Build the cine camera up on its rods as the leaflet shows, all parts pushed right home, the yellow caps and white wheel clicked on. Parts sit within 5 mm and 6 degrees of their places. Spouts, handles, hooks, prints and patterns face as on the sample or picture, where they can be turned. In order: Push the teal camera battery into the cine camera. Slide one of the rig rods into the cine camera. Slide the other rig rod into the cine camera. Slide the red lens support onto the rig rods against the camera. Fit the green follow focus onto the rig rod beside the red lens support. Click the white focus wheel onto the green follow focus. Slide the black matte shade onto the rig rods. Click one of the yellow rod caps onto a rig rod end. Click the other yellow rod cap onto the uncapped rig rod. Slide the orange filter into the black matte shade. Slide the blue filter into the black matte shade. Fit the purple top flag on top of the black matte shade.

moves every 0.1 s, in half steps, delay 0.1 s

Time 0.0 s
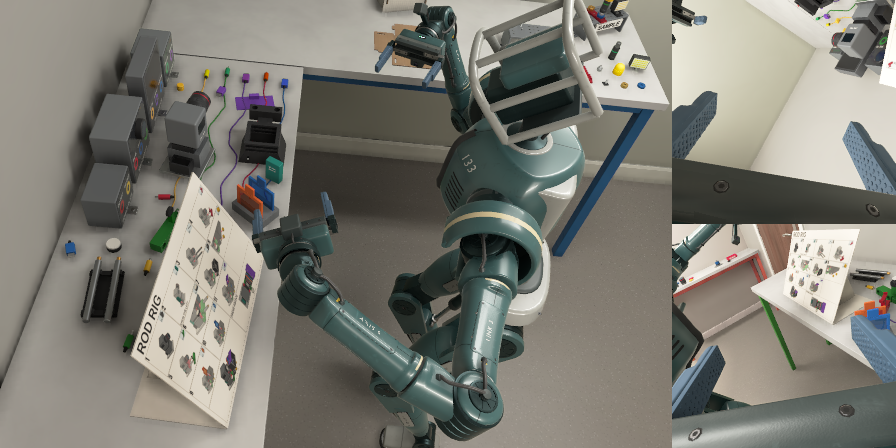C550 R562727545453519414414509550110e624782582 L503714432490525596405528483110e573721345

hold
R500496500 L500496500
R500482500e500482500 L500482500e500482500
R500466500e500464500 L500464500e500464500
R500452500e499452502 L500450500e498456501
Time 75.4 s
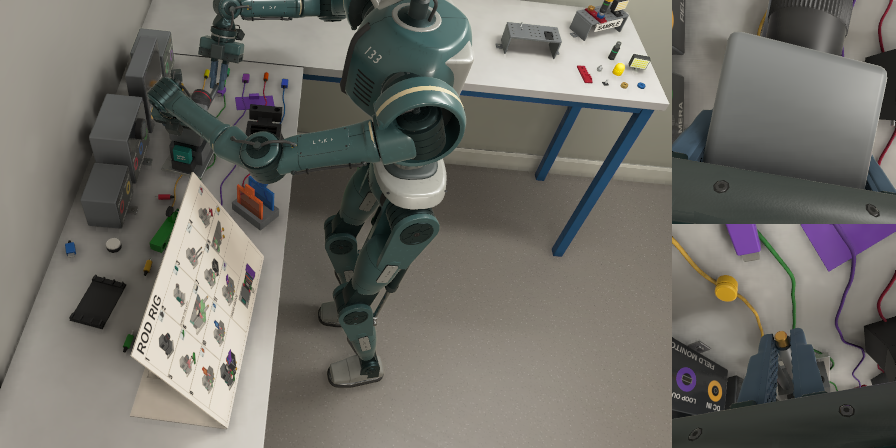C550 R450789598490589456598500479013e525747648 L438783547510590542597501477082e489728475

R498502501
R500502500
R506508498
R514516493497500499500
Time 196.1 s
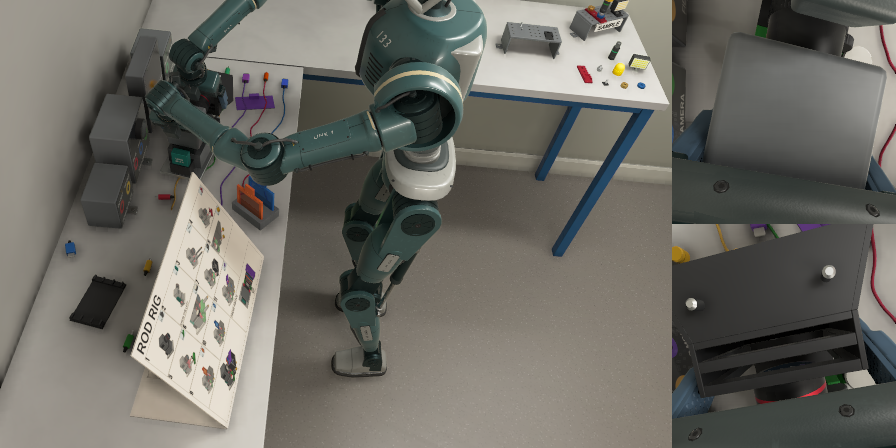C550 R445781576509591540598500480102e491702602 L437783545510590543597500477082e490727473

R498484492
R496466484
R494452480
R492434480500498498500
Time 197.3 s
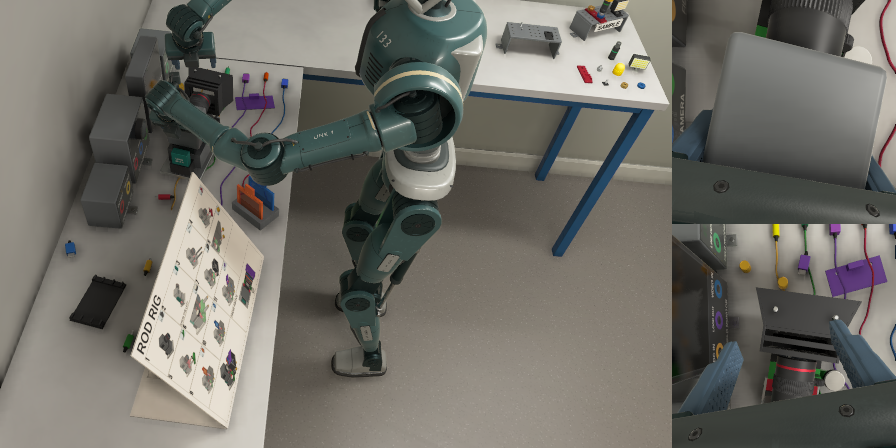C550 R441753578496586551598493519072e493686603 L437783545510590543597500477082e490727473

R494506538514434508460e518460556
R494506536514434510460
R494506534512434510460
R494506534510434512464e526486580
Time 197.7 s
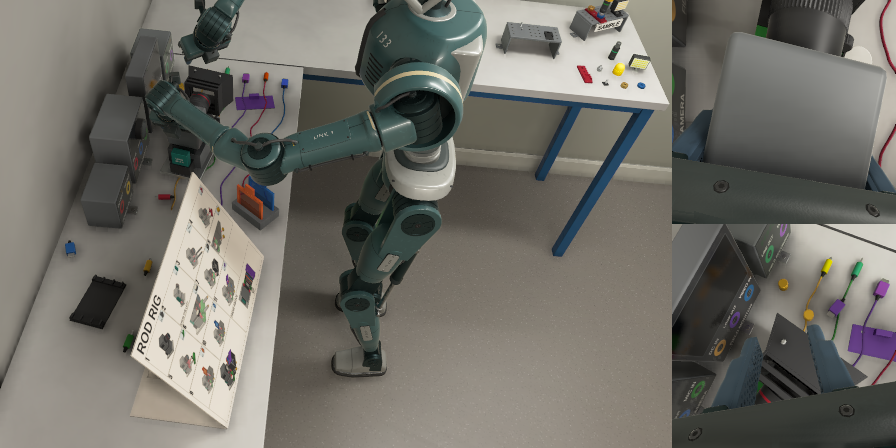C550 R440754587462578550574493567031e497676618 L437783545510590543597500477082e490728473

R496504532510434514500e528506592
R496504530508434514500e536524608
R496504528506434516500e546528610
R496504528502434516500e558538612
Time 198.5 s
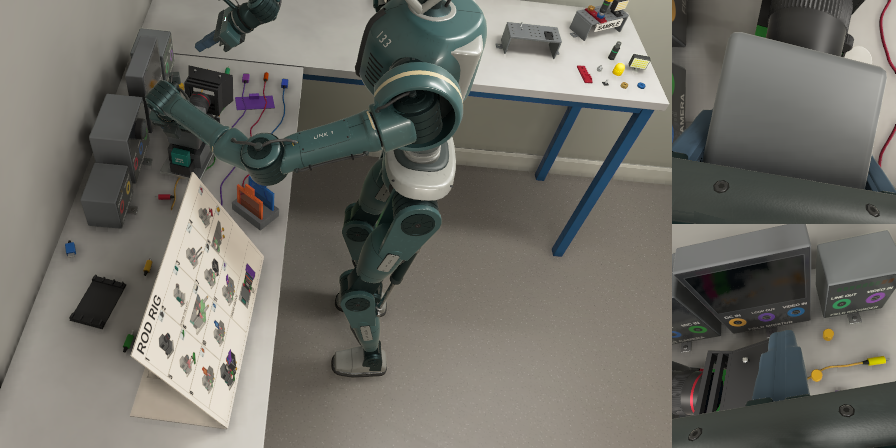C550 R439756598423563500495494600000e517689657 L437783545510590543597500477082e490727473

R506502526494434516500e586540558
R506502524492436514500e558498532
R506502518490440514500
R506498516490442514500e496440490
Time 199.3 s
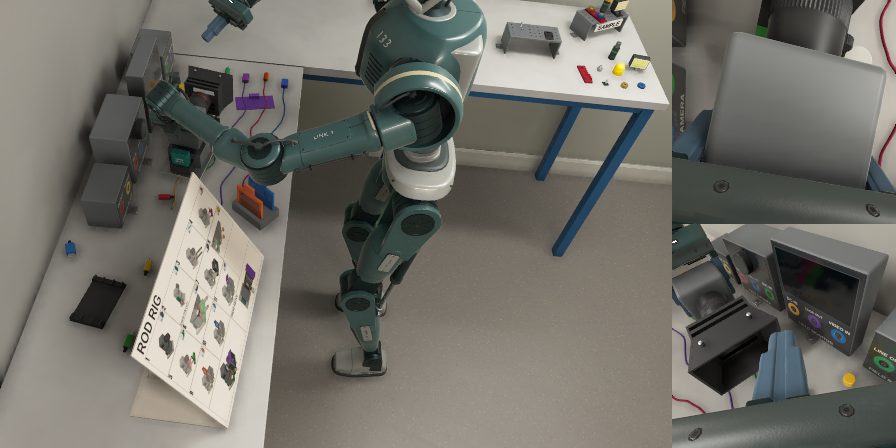C550 R443757608445544429420496560000e531689667 L437783545510590543597500477082e490727474

R510574496496460498500
R506596486500470496500
R506608478500478496500
R508606476498486496500
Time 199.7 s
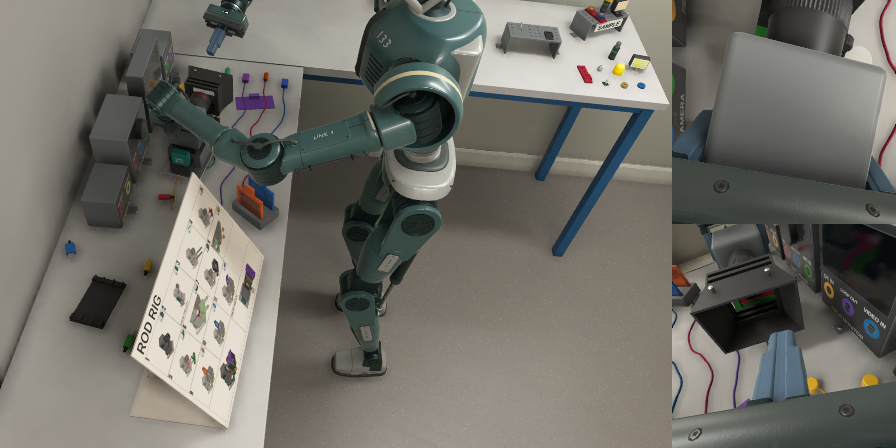C550 R446771608470542415406498533000e519699661 L437783545510590543597500477082e490728473

R512594474494490500500
R516576476490492502500
R518560478488494504500
R514544482488496504500
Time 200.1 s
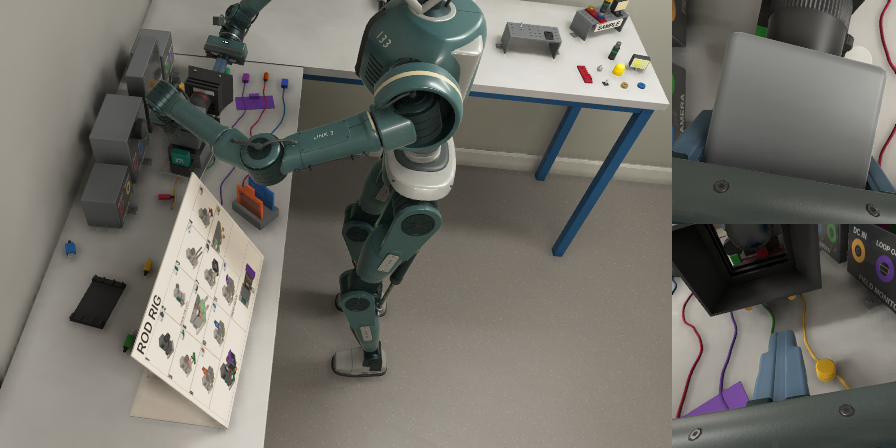C550 R449791603478539410403500524000e512715653 L437783545510590543597500477082e490728473

R508530488490498502500
R504516494
R500506498498500500500
hold
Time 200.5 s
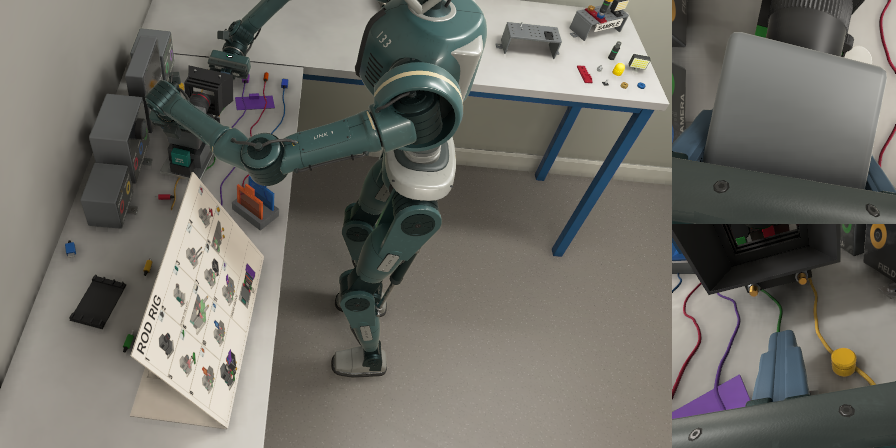C550 R451797600480532408402500522000e512723650 L437783545510590543597500477082e490728473

hold
R500502500
R498502496
R496502490
R492500476
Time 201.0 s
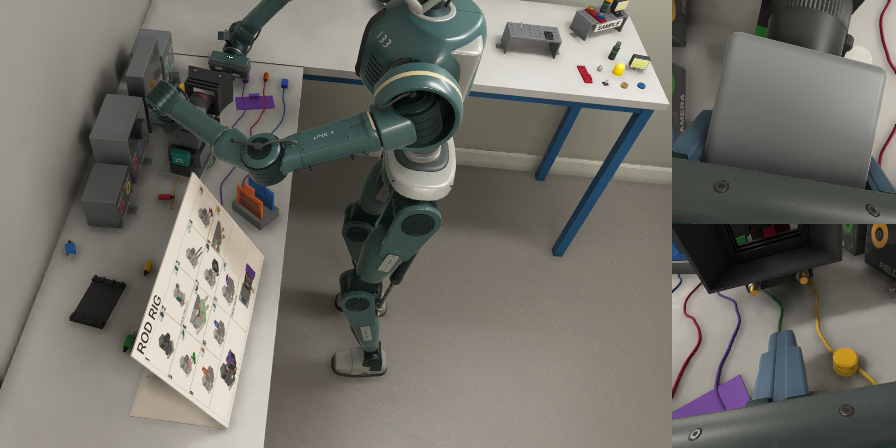C550 R451798599480532407402500522000e512723650 L437783545510590543597500477082e490728473

R490500464
R488500454
R488502452
R488502452
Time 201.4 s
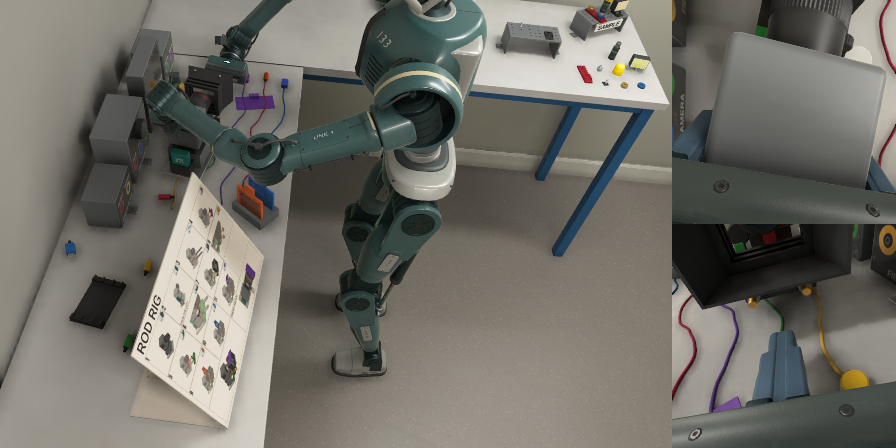C550 R450797593480532407402500522000e510723648 L437783545510590543597500477082e490728473

R488500456
R490500462
R492500472
R492502476
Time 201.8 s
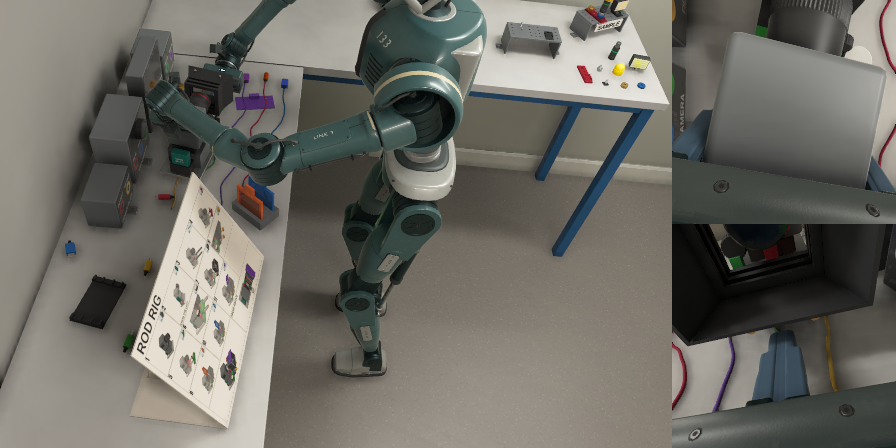C550 R447797583480532407402500522000e507723644 L437783545510590543597500477082e490728473

R494502480
R494502484502500500500
R496502486
hold
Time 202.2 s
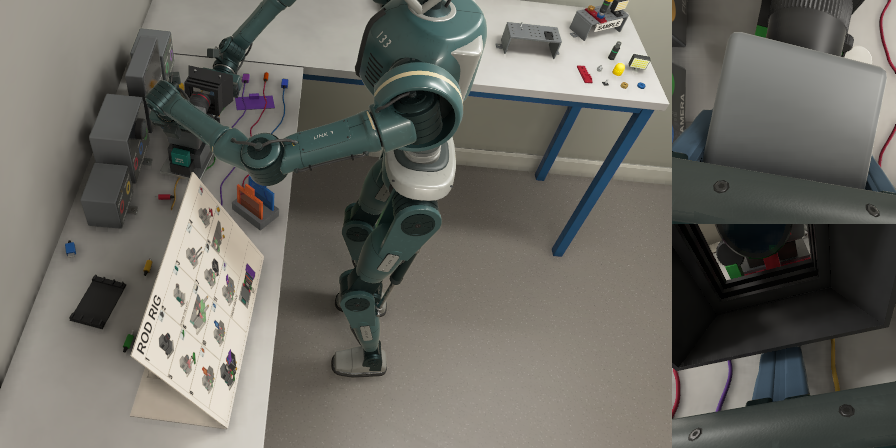C550 R446798579479532408402500522000e506724642 L437783545510590543597500477082e490728473

hold
R498500500
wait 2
R498502496
R496502492
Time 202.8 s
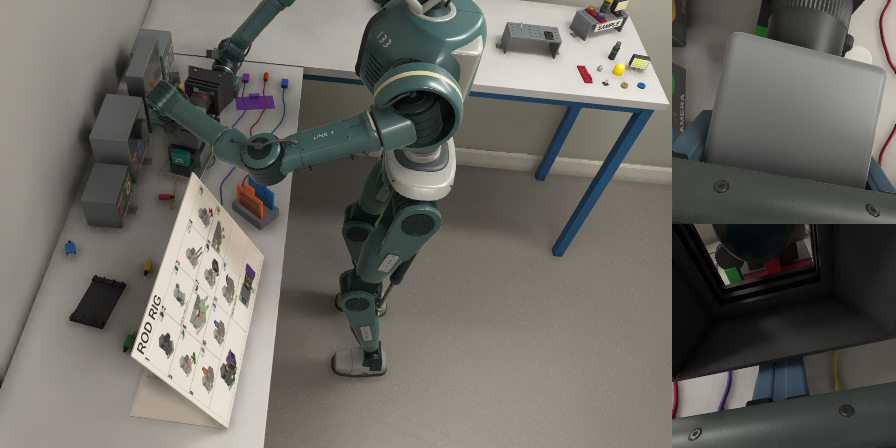C550 R446797578480533408402500522000e506723642 L437783545510590543597500477082e490728473

R496502486
R494502482
R496502484
R496500488
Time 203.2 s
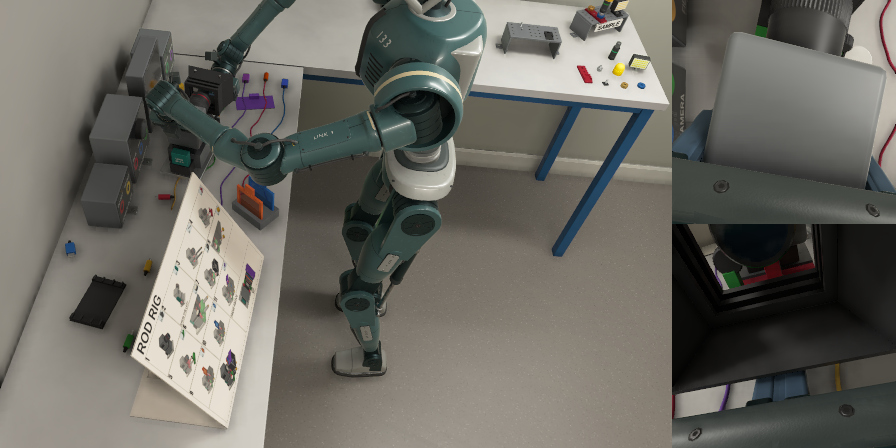C550 R446798575480533408402500522000e505724640 L437783545510590543597500477082e490728473

hold
hold
R500498496
R502498502
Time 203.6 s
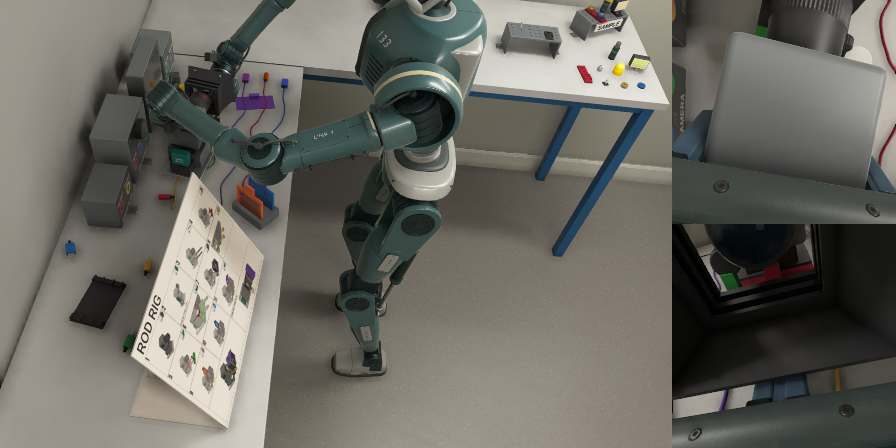C550 R445798575479533408402500522000e505724640 L437783545510590543597500477082e490728473

R504498516
R506496534
R510490552
R512488558
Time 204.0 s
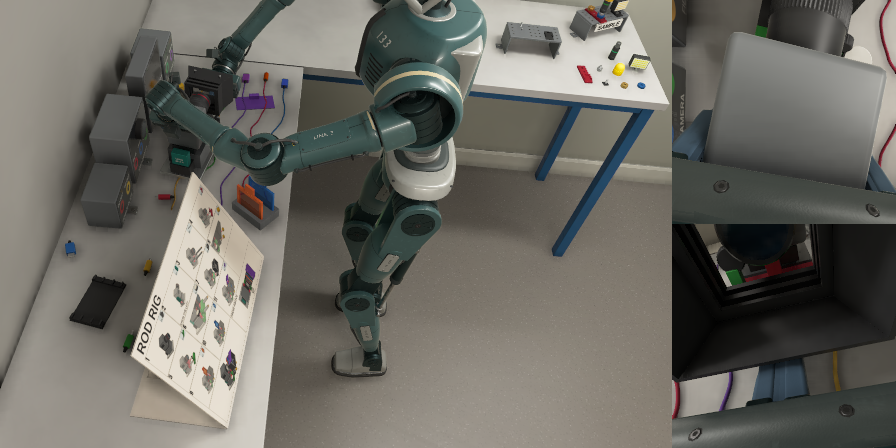C550 R446797579479533408402500522000e506723642 L437783545510590543597500477082e490728473

R512488558
R510488552
R508490538
R504494524
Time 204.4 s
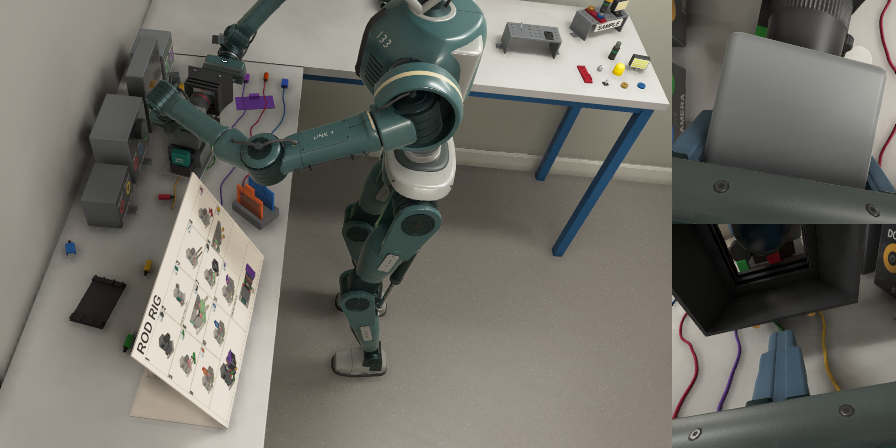C550 R449794591479533408402500522000e509720648 L437783545510590543597500477082e490728473

hold
R498500504
hold
hold
R492500506506504510500
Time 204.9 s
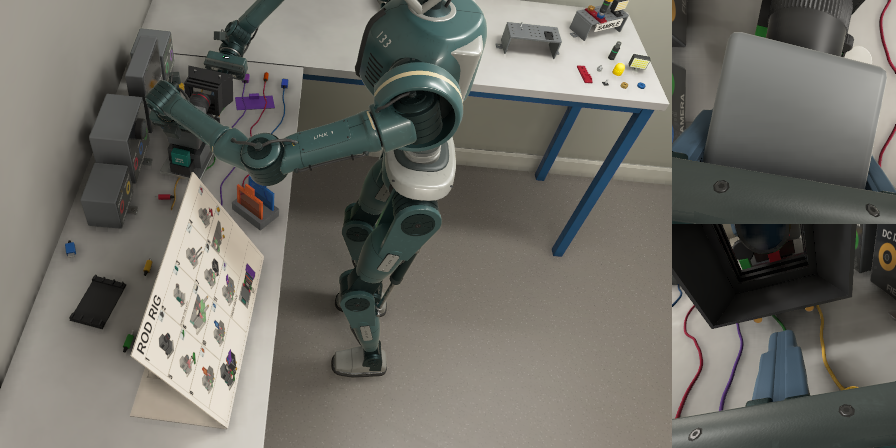C550 R450793593480533408402500522000e510719650 L437783545510590543597500477082e490728473

R486498514514510522500
R482494524526516536500
R482490532536518544540
R484484534542516546540
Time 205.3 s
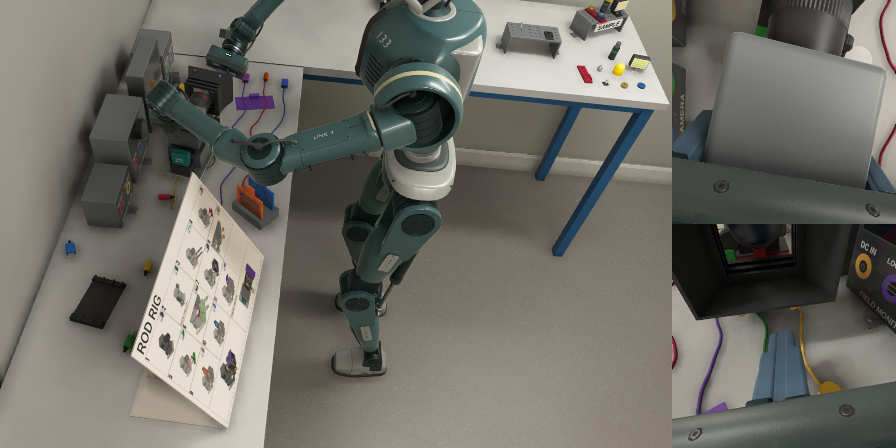C550 R447792596466539415406478528000e514716654 L437783545510590543597500477082e490728473

R490480536546514544540
R496476534552510542532
R502474534556506538500e544470534
R506474532558498532500e532460524
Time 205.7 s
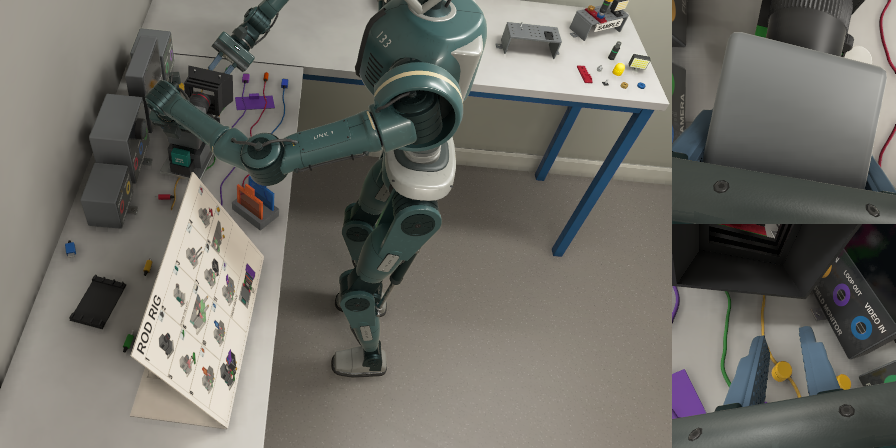C550 R446787603445551434422441520032e525710664 L437783545510590543597500477082e490728473

R512478530560492526500
R512480526560486522500
R512484520558478516500e502450500
R512486508548474508500
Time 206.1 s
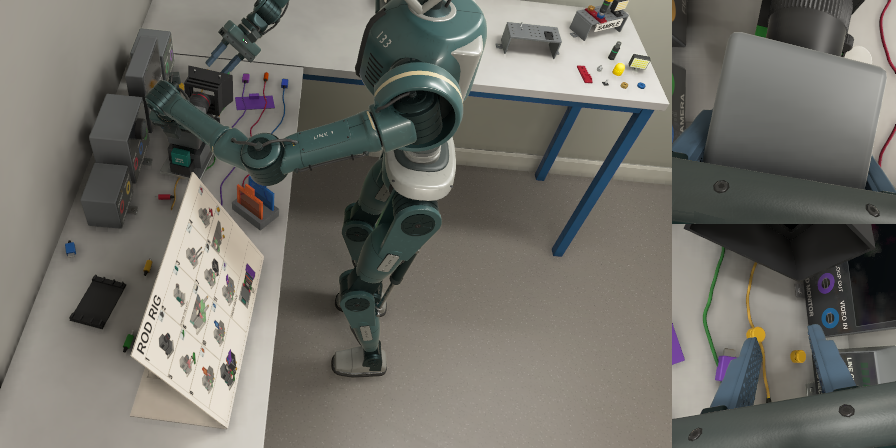C550 R448782609438564454434426486041e531702668 L437783545510590543597500477082e490728473

R514488498540472500500e472434476
R510486496534472498500e478448480
R512488496530472496500e490464488
R518488494528470494500e494472490
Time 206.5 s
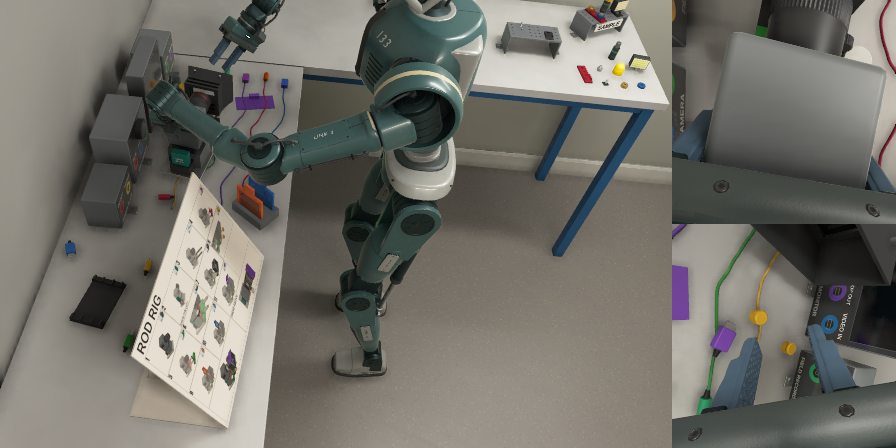C550 R451779610447576463442435451041e527689665 L437783545510590543597500477082e490727474

R520486492528468492500e496478492
R510488496534466490500e494492494
R496488506542460490500e486506492
R468494516548458490500e464516478
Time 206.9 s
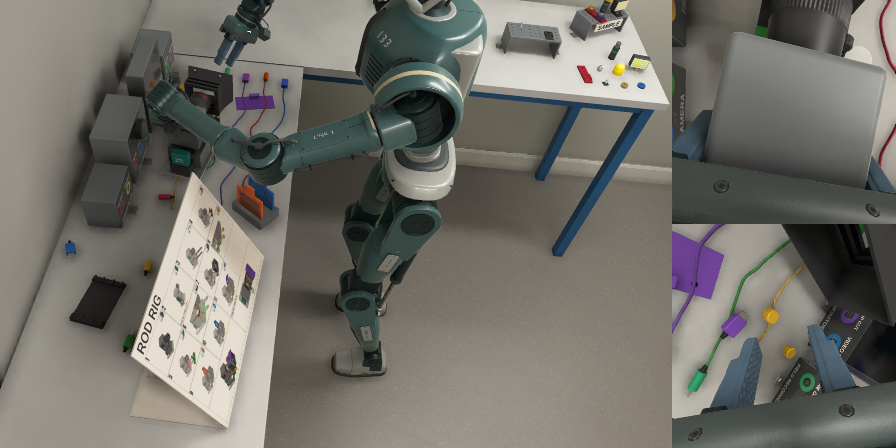C550 R454776609458586469451450428041e526686664 L437783545510590543597500477082e490727474

R438500524552462492500e444522462
R414506524552472494500e428526444
R402512518548480496500
R412514510540486496500
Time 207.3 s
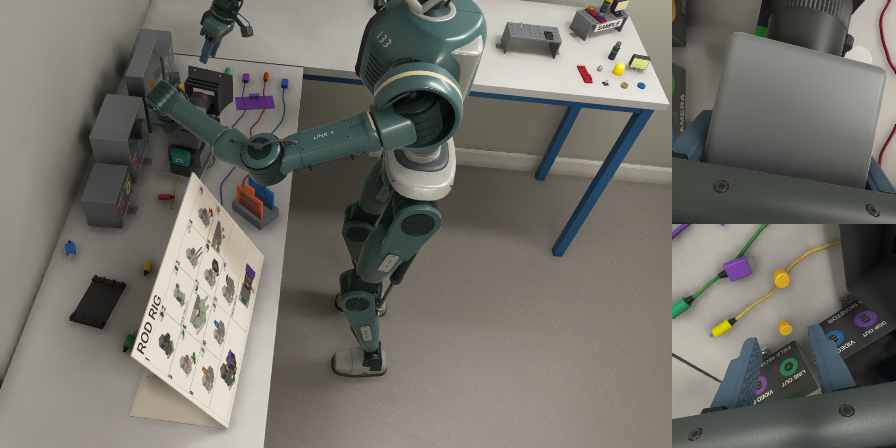C550 R440776613469595493470483406041e516690657 L437783545510590543597500477082e490727473

R430512502530492498500
R456510500518496500500
R480506500
R494502502502500500500
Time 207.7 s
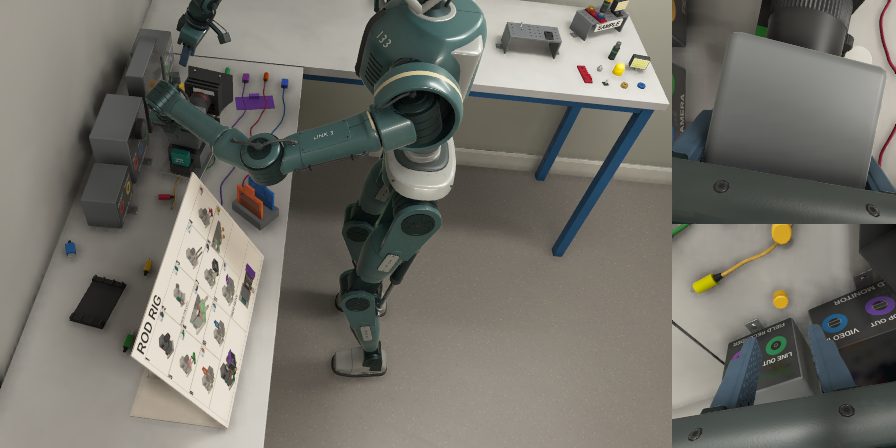C550 R428778614471595509476501403041e504693643 L437783545510590543597500477082e490727473

hold
hold
R498506500
R496514502
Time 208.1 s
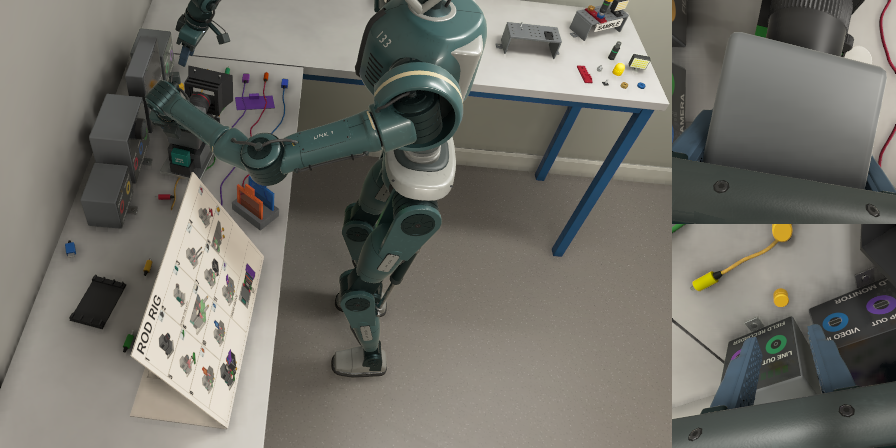C550 R428778614471595509476502403041e503693642 L437783545510590543597500477082e490727473

R492530504
R488544504
R488556504
R486560504e490548490
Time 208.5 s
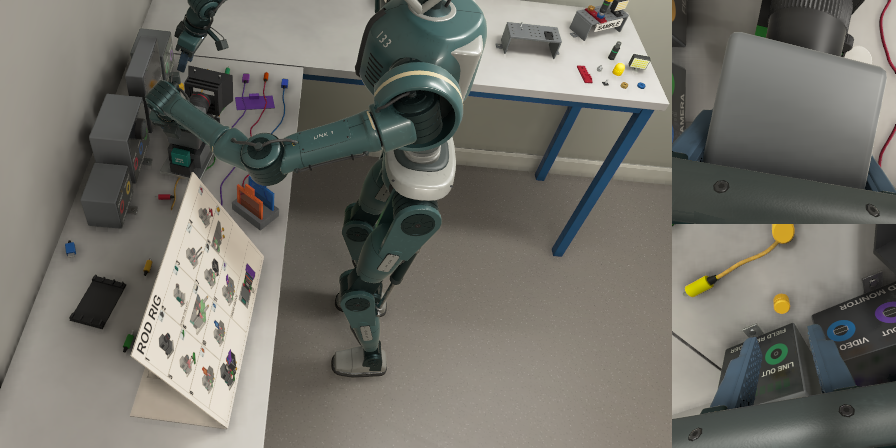C550 R426785614471595509476502403041e502696641 L437783545510590543597500477082e490727473

R486562506e492552486 Le502508502
R486562506500502500500e490548480
R484556506
R486552504
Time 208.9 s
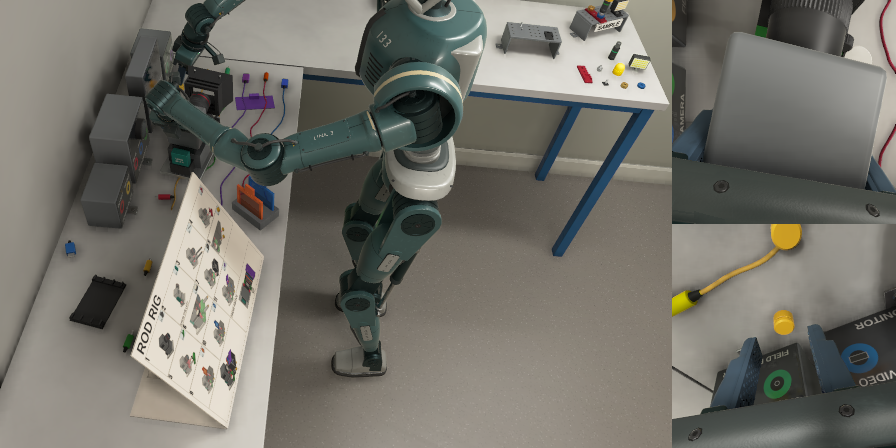C550 R424797615471595509475502403041e500706637 L437783545510590543597500477082e490728473

R488540504
R492526502
R494512500
hold
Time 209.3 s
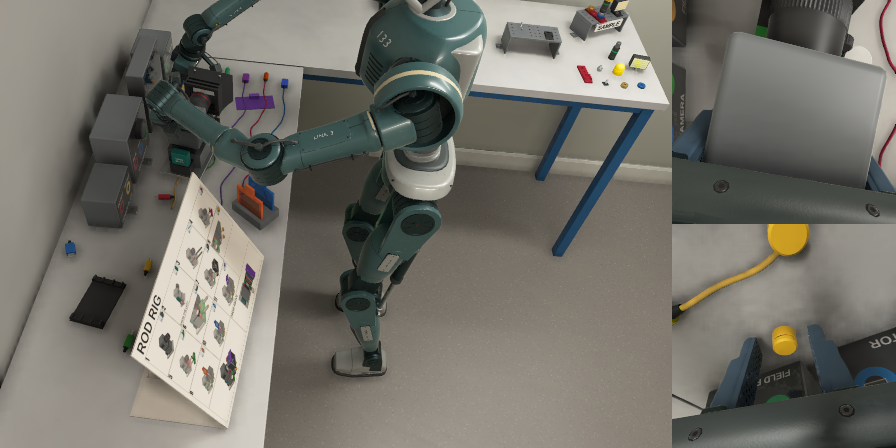C550 R422804616471595509475502403041e499713633 L437783545510590543597500477082e490728474

hold
R500502502502500500460
hold
R500500500500500500500
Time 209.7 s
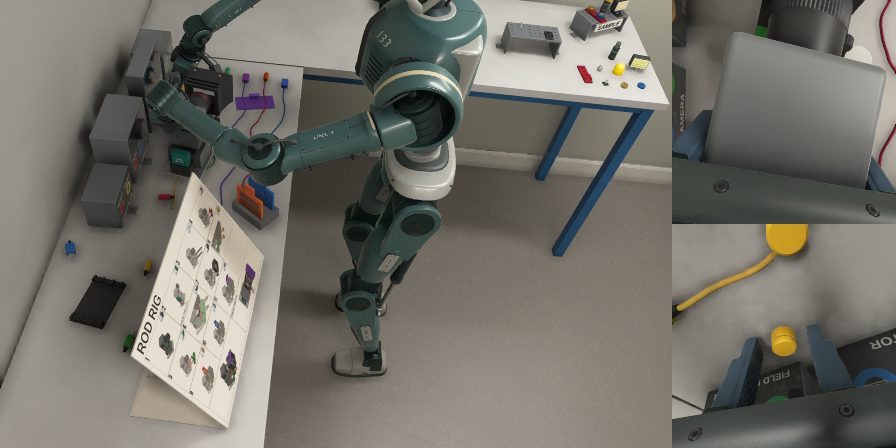C550 R422804616471595510475502403035e498714633 L437783545510590543597500477082e490728474

hold
hold
R498502500
hold
hold
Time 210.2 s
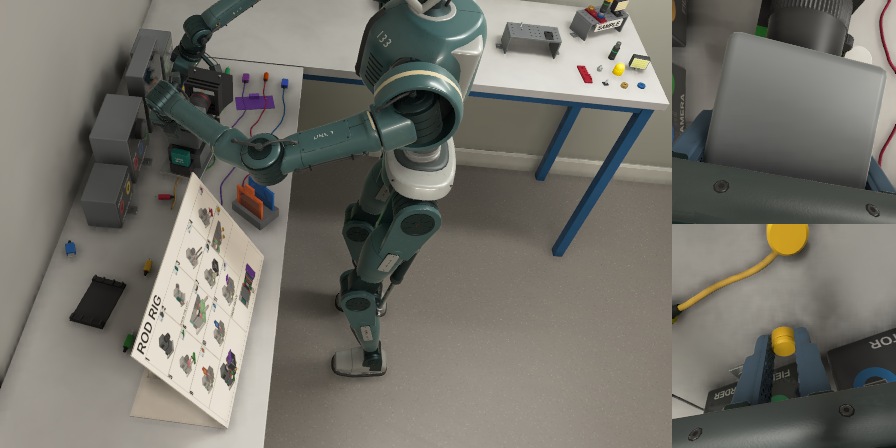C550 R422804616471595510475502403019e498713633 L437783545510590543597500477082e490728474

hold
R498496500
R500488500
R506476500496500496500
R516466498490502492500
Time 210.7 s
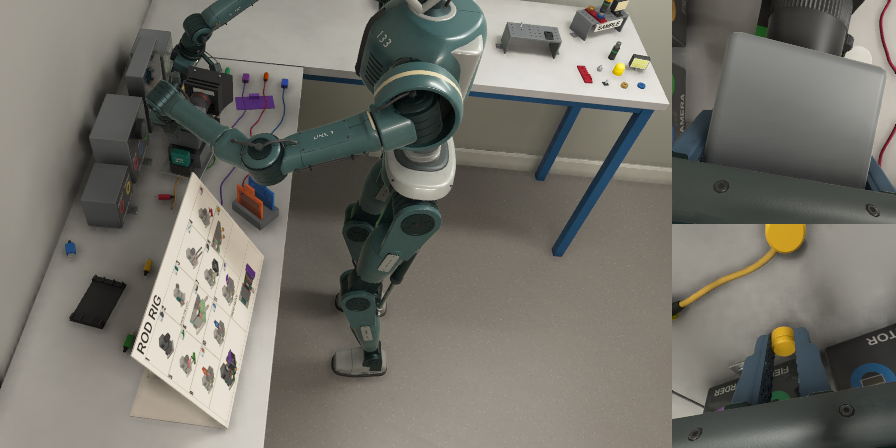C550 R422803616471595509475502403019e499713633 L437783545510590543597500477082e490728474

R534456494478506484500
R550452490470510476500
R558456486464516468500
R558466482460522462500
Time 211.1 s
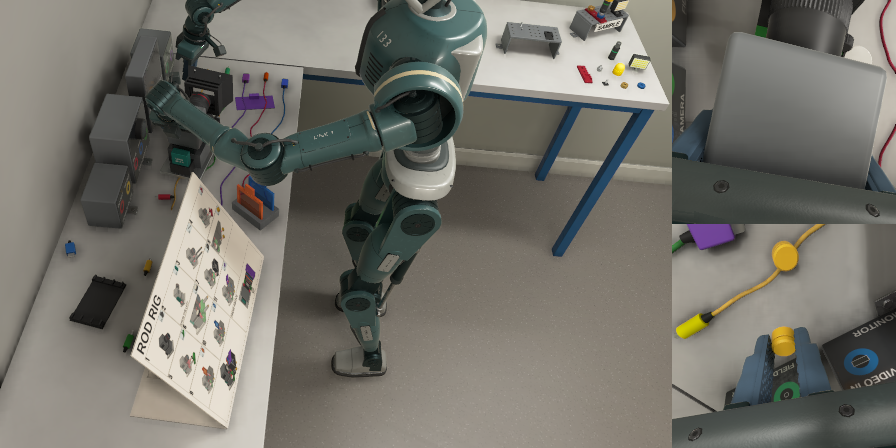C550 R430793614483598495469490405019e502708641 L437783545510590543597500477082e490728474

R546482480464532460500
R534498480468540460500
R522510476472544460500
R516514476472546460500
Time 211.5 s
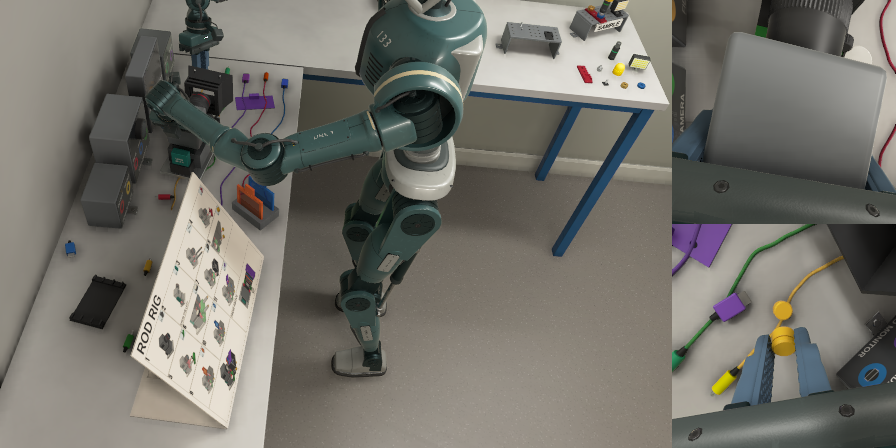C550 R439790610506596472443480421019e504710644 L437783545510590543597500477082e490728474

R512516474468548460500
R510514474464550462500
R508514474462548466500
R506512474462548472500
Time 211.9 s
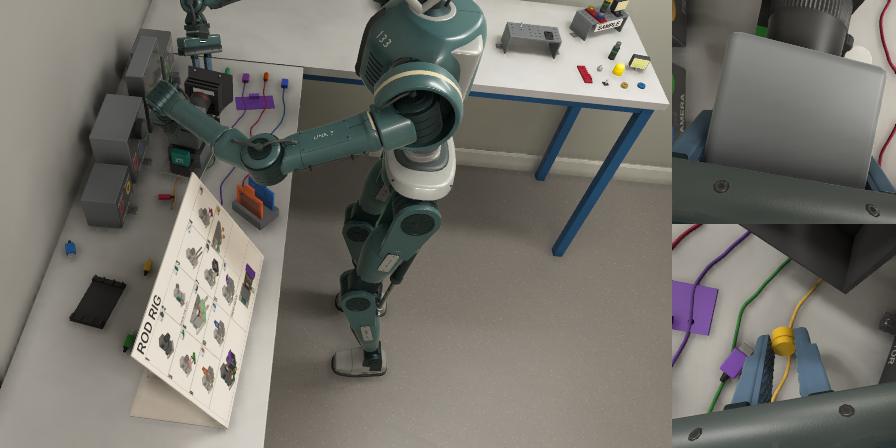C550 R442793604516583446414485451019e502719638 L437783545510590543597500477082e490728474

R504510476460546476500
R502508478458546480500
R500510478454546482500
R498508480454546486500
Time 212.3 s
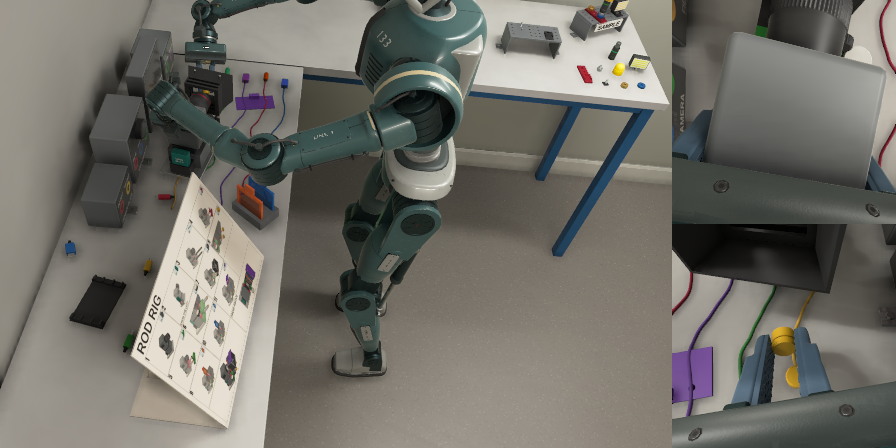C550 R443795599506561421401491486019e506728640 L437783545510590543597500477082e490728474

R496508484458542490500
R496506488464536494500
R498504490474526496500
R498502494484516498500e518514512
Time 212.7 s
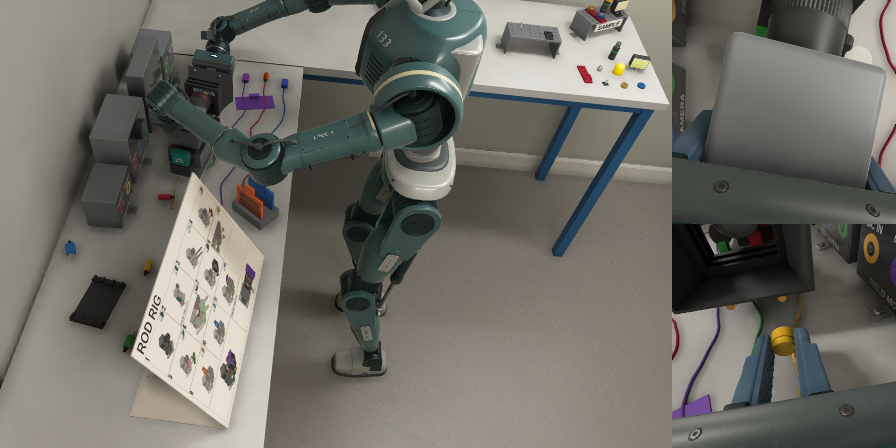C550 R443796595484536408401499516019e515737645 L437783545510590543597500477082e490728474

R498502496492508500500
hold
hold
hold
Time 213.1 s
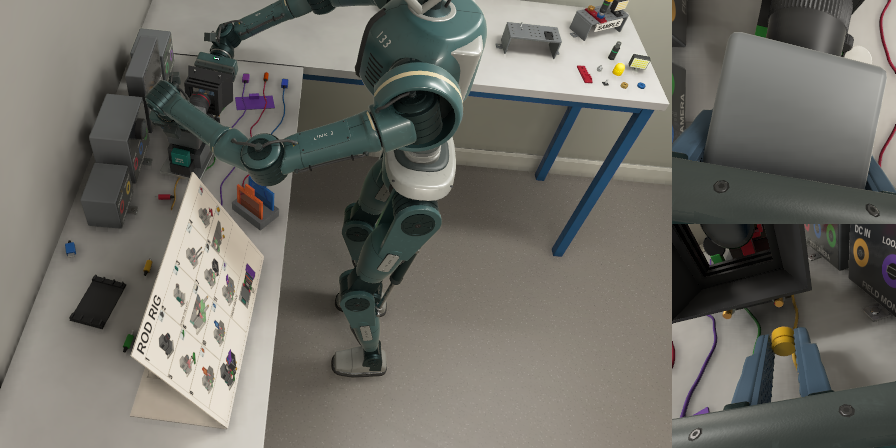C550 R443796595479531407402500522019e518739646 L437783545510590543597500477082e490728474

R498502492
R496502482
R492502470
R490500462
R490500460
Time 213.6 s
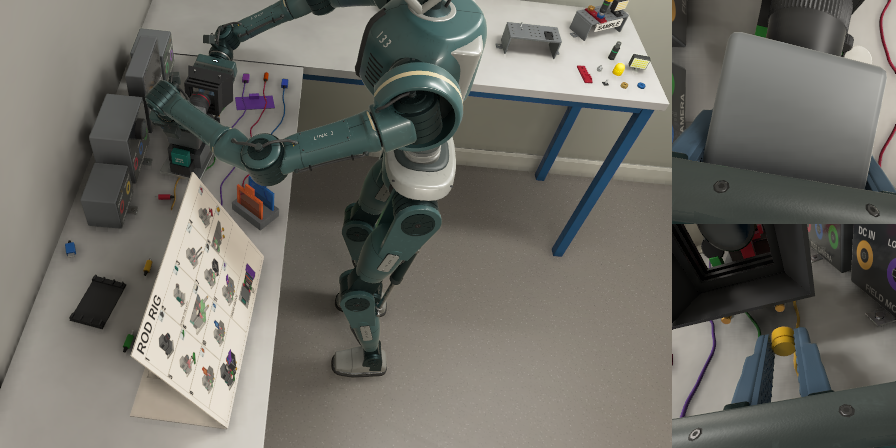C550 R442796591479531407402500522019e517740645 L437783545510590543597500477082e490728474

R492502462
R492502470
R494500478
R496500484
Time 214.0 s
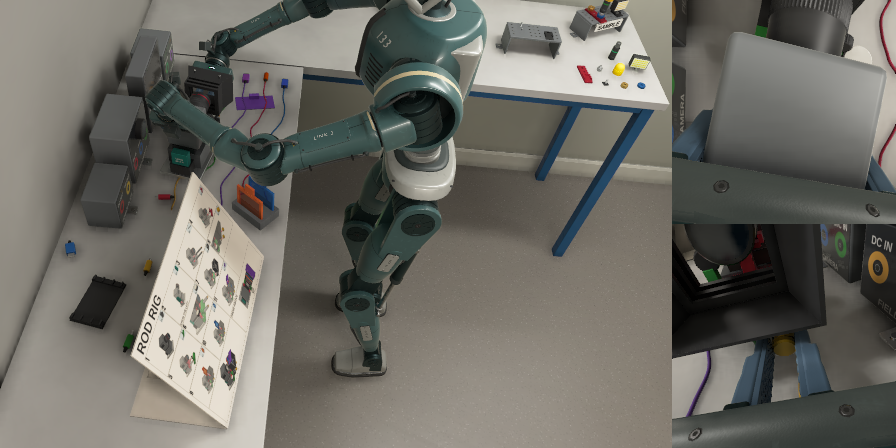C550 R440796584479531407402499522019e515740643 L437783545510590543597500477082e490728474

R498502490
R498502496
hold
hold
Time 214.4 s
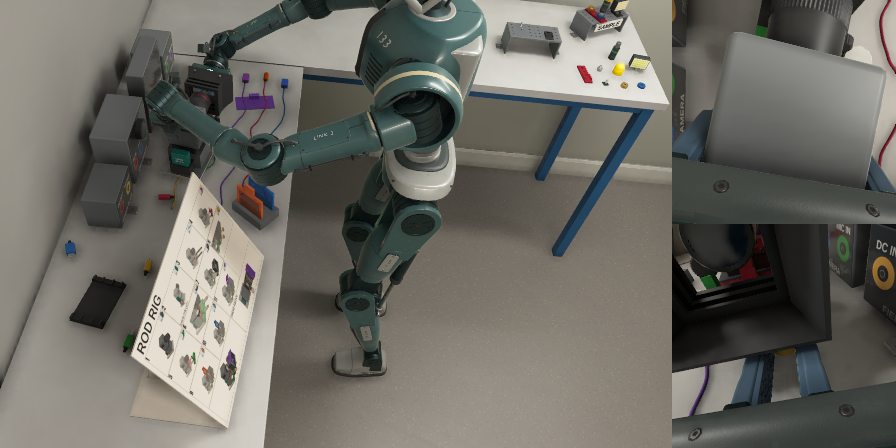C550 R440796581479531407402499522019e515741642 L437783545510590543597500477082e490728474

R498502496500498500500
R498502494
R496502490
R496500484
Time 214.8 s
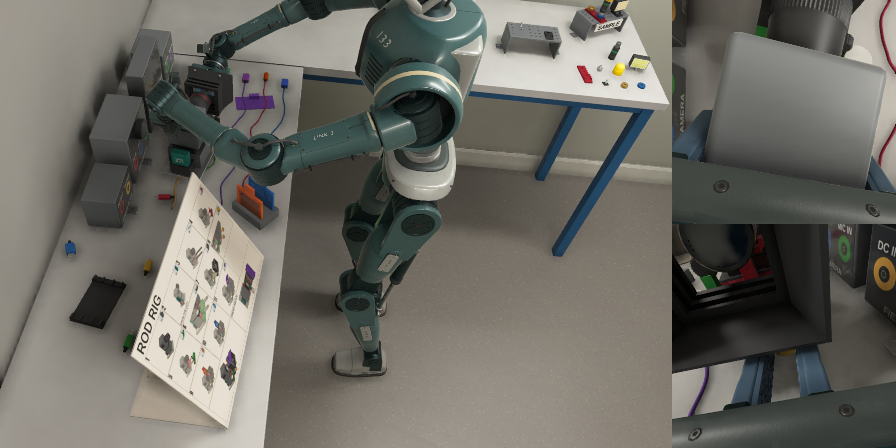C550 R440796581480531407402499521019e515741642 L437783545510590543597500477082e490728474

R496500482
R496500480
R496500480
hold
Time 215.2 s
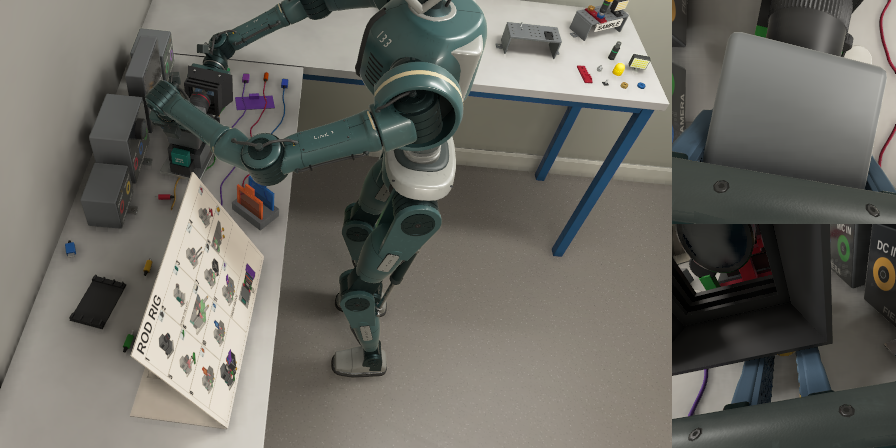C550 R439796581480532407402499521019e514741642 L437783545510590543597500477082e490728473

hold
R498500492
R500500500500500500513
R500502502
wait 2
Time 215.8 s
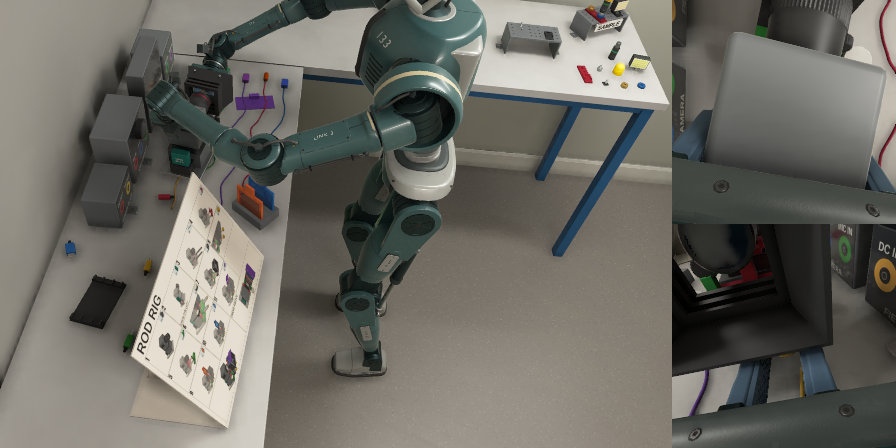C550 R440796581480532407402499521029e515741642 L437783545510590543597500477082e490728474

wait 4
R498500502
hold
hold
hold
R502502510
R504502520
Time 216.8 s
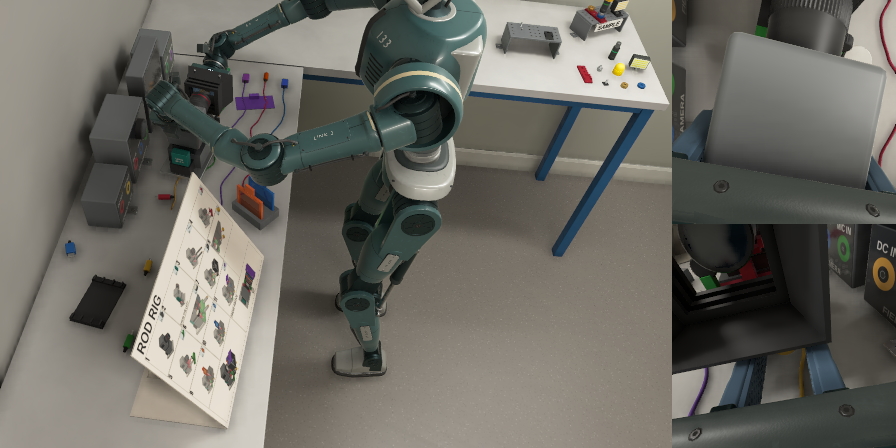C550 R440796581480532407402499521032e515741642 L437783545510590543597500477082e490728474

R508500538500502500500
R512498550502506502509e520486536
R516494562506516504500
R520490566508528506500
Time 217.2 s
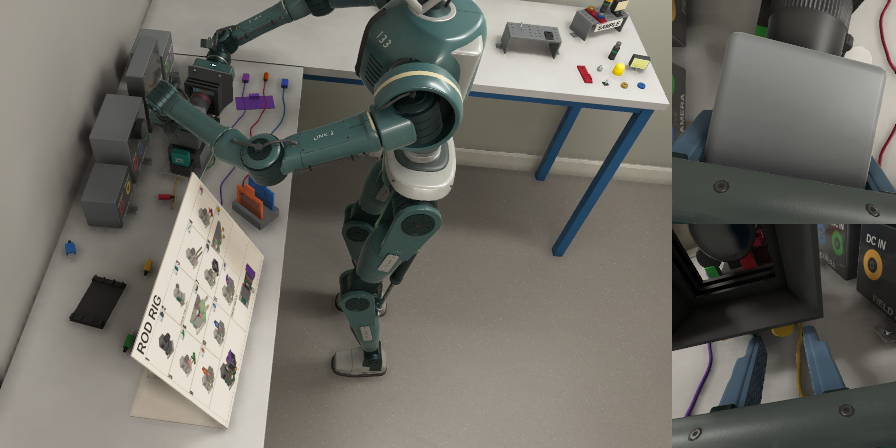C550 R441796588478532408403499523034e517739646 L437783545510590543597500477082e490728474

R524484562512540508500
R524480556518550510500
R518480548522558504500
R512486540522562498500
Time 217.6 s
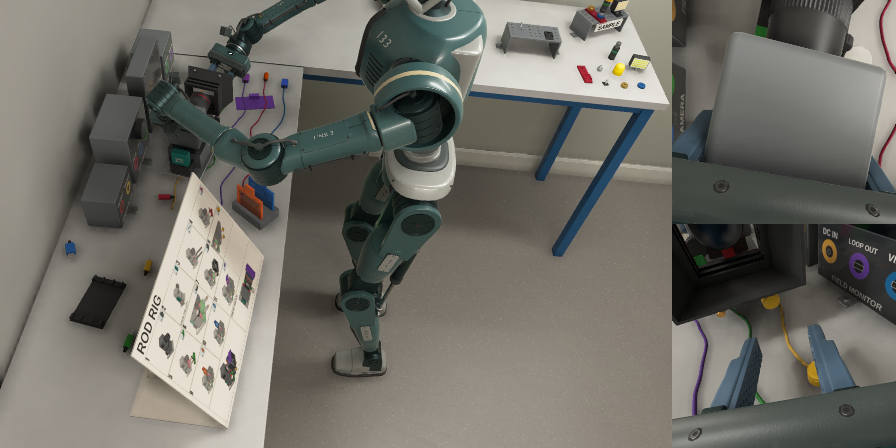C550 R446793601452538421413490548041e534733663 L437783545510590543597500477082e490728474

R502492530520562490500
R496498524520562482500e476432512
R492500524518562476500e452434498
R496506528516564472500
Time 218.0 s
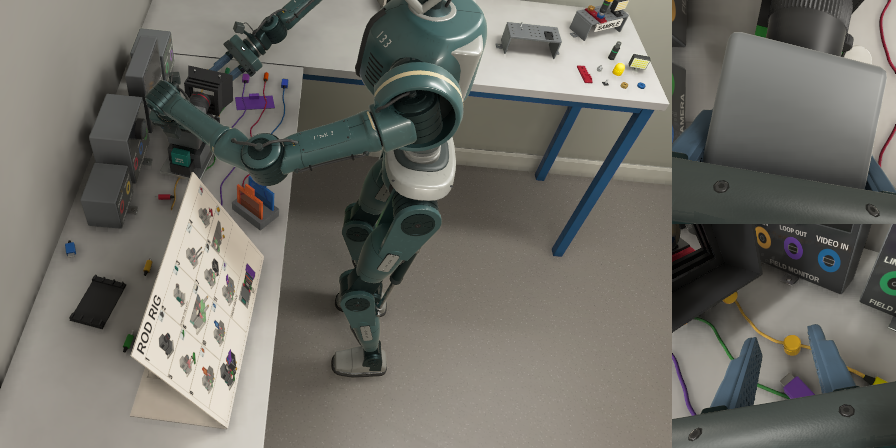C550 R447790608427552455440484579041e539722670 L437783545510590543597500477082e490728474

R498508526512564470500
R500506524508562468500
R502504522506562466500
R504502520502562466500
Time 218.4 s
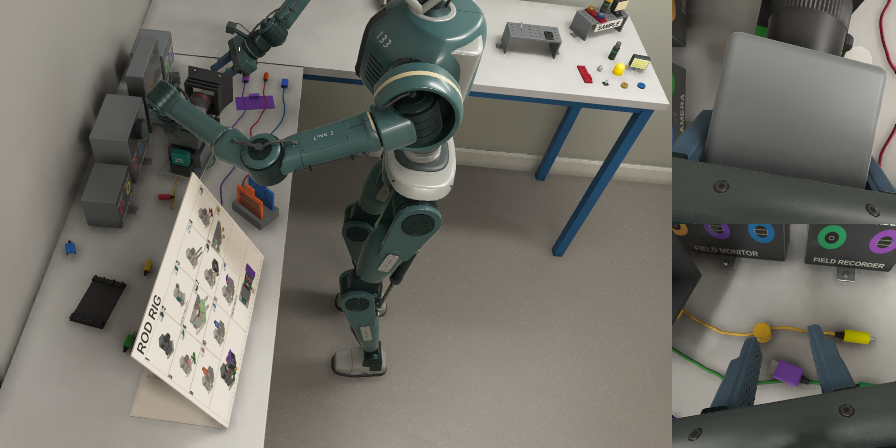C550 R447791614430571499482485597041e526715665 L437783545510590543597500477082e490728474

R504502516498560468500
R504502516496558472500
R506502514492558472500
R506500512488560472500
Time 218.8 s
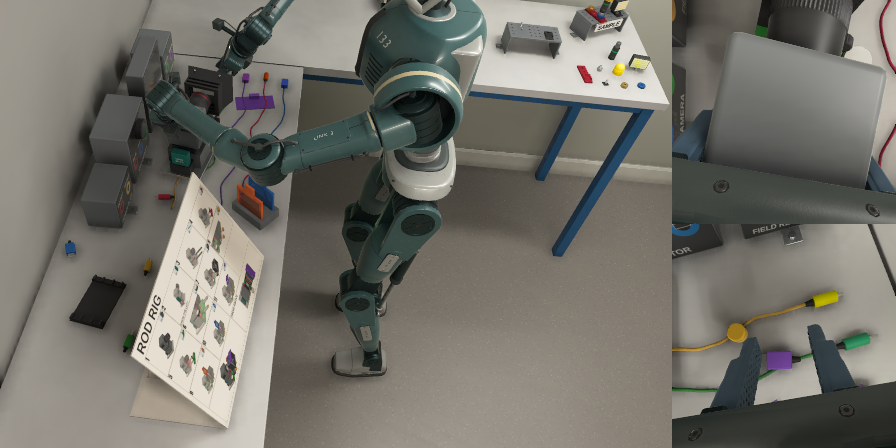C550 R448791617449583521517485597041e519715659 L437783545510590543597500477082e490728474

R506500510484562472500
R506500508482562472500
R506500506478562476500e480502478
R506498504476562478500
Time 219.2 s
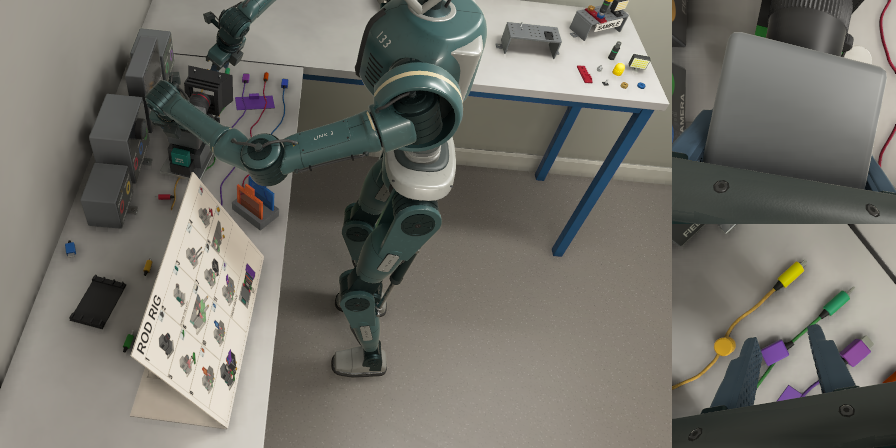C550 R449790619482594528559488580041e512715652 L437783545510590543597500477082e490728474

R504496504474562482500
R504498502472560484500
R500498500472562488500
R498498498470562490500
